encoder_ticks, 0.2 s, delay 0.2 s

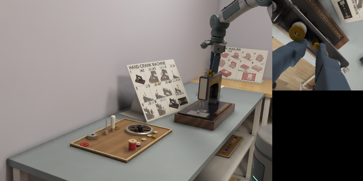R joints 66 30 85 -3 57 109, 282 -582 254, 2 -15 -99, 12 -98 15, 22. Torso joints 167. Base. Camera 498 1157 521, 10 -97 -23, -99 -11 5
2794,2393,3011,2013,2692,3290,22,167,0,0,2048

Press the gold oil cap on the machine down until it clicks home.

2790,2398,3027,2013,2672,3296,23,167,0,0,2048
